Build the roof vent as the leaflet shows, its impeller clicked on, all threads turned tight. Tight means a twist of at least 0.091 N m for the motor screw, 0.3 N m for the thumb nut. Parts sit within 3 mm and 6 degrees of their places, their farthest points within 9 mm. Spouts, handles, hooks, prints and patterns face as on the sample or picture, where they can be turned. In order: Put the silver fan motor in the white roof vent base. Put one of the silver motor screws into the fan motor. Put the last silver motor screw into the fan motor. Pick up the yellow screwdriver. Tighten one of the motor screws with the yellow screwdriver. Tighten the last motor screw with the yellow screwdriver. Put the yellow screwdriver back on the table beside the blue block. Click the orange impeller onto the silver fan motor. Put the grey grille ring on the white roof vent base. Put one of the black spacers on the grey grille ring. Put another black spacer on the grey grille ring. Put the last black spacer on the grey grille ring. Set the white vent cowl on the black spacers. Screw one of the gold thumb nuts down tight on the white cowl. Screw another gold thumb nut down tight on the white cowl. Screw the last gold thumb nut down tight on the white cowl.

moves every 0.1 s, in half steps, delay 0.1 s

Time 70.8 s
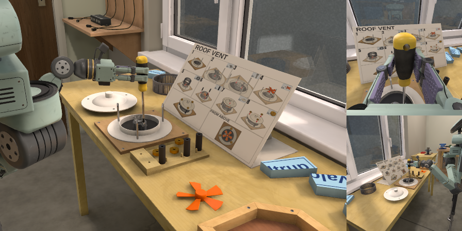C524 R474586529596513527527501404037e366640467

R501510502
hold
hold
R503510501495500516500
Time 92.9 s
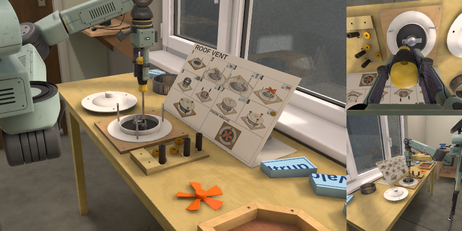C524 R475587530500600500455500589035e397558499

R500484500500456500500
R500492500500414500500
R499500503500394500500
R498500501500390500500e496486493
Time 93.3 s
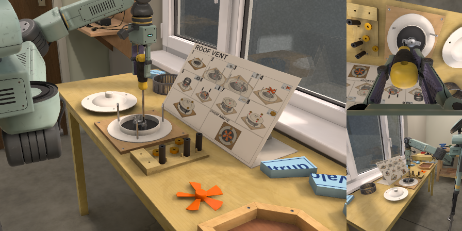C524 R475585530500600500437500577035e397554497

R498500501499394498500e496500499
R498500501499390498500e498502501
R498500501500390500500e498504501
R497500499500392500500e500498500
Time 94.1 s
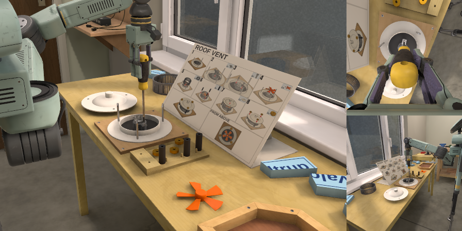C524 R475585530500600500427500431035e396553496

R499500498500392500500e497500499
R499500498500392500500e500500500
R499502498500392500500e500502500
R501500497500390500500e501502502
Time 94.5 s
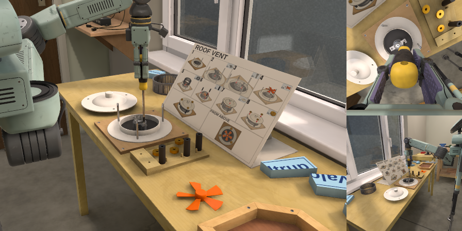C524 R474585529500600500500500400035e395553496

R501500497500390500500e500498500
R502500499500392500500e500498500
R500502500500392500500e500500500
R502500499500390500500e500502500
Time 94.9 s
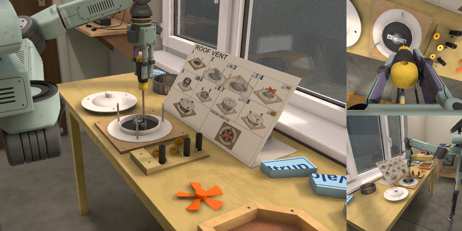C524 R475586529500600500580500440035e395553496

R502500499500390500500e501496497
R502500499500390500500e501496497
R500500500500388500500e500500500
R500502500500398500500e501504502
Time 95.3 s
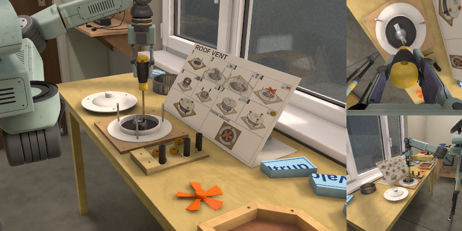C524 R475586529500600500598500517035e396552496

R500508500500436500500
R500514500500484500500e495498497
R500510500500540500500
R500506500500586500500
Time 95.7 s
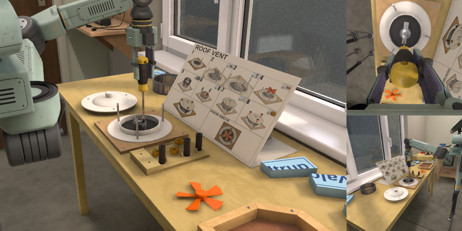C524 R475587529500600500580500560036e395553496

R500506500498608501500
R498506501498610501500e501518508
R498506501500610500500e496508501
R498506501499610498500e497510503
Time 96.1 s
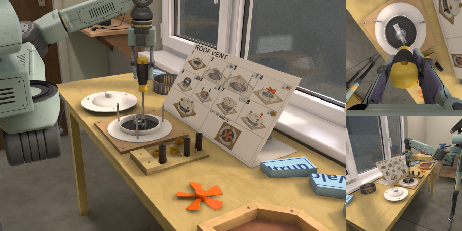C524 R475587529500600500600500504035e396556498

R499506503498612501500e497500499
R499506503498612501500
R499506503500612500500e496502499
R499506503500612500500
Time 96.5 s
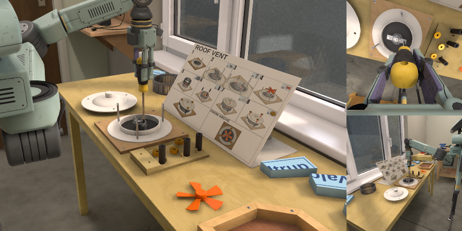C524 R475587529500600500564501423035e396557498

R499506504498612501500e498504501
R501506504498612501500e499498498
R501506502500612500500e498504501
R501506502500612500500e497500499
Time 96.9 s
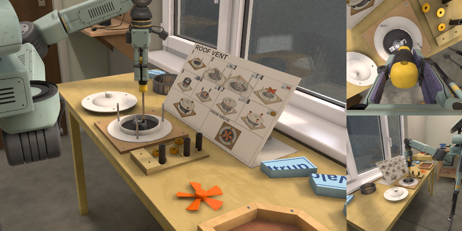C524 R474587529500600500487500401035e396557498

R501506504498612501500
R501506504497612499500e497500499
R501506502499614498500
R502506499500612500500e497500499
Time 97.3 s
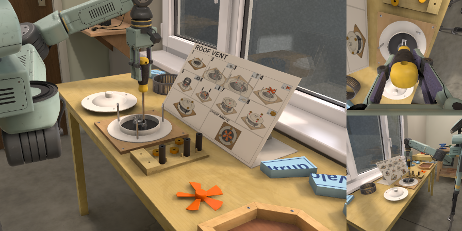C524 R475587530500600500419500441035e396557498

R503506501500610500500e499496498
R503506501500612500500e501504502
R503506501500610500500e498502501
R502506499500610500500
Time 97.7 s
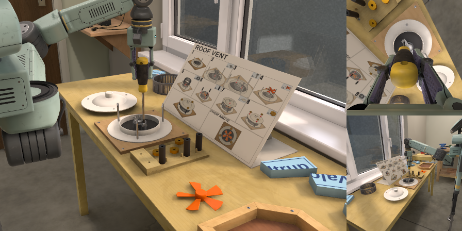C524 R475587530500600500401500510035e396557498

R502506499499610498500
R502506499499602498500e504526511
R501506502498568501500
hold
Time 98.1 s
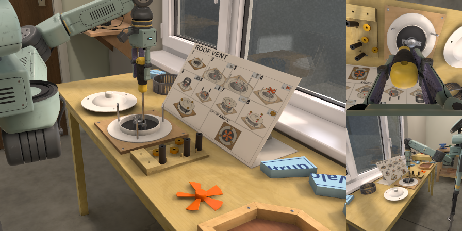C524 R475587530500600500446500584035e397560500

R500506500499506498500
hold
hold
R501494502
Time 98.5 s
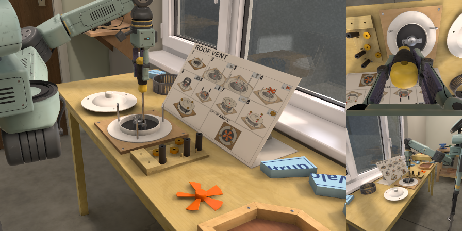C524 R475587529500600500455500589035e397561500

R501484502500494500500
R500484500500456500500
R500492500500414500500
R498500501500394500500
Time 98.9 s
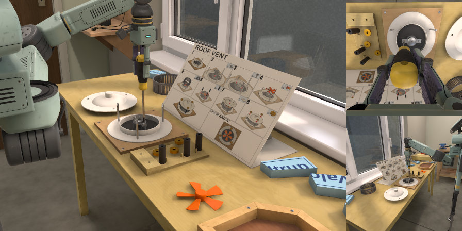C524 R475585530500600500443500582035e398559499

R498500501500390500500
R498500501500390500500
R498500501500390500500e496488493
R498500501500392500500e494498496
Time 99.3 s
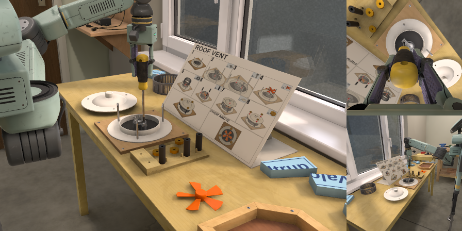C524 R475585530500600500401500516035e396553496

R498500501500390500500e497500499
R500500500500392500500e498502501
R499500498500392500500e498504501
R499500498500390500500e497498497
